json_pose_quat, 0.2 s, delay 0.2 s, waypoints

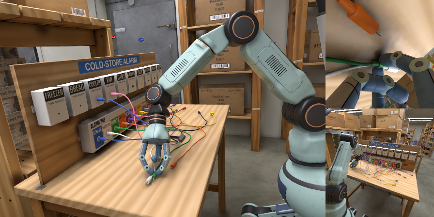R 429 317 12, -11 57 -82, -15 80 58, 18, tips 0 28 103, 11 2 142, -11 3 142. Base. Camera 166 853 371, 37 -89 -26, -93 -36 -8
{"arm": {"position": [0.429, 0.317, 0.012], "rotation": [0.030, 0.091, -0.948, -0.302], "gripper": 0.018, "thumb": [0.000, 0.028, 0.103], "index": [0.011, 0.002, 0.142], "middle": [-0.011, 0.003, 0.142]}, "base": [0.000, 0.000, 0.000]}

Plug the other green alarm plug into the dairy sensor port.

{"arm": {"position": [0.433, 0.317, 0.018], "rotation": [0.030, 0.089, -0.949, -0.302], "gripper": 0.003, "thumb": [0.000, 0.027, 0.100], "index": [-0.005, -0.002, 0.133], "middle": [0.004, -0.001, 0.133]}, "base": [0.000, 0.001, 0.000]}
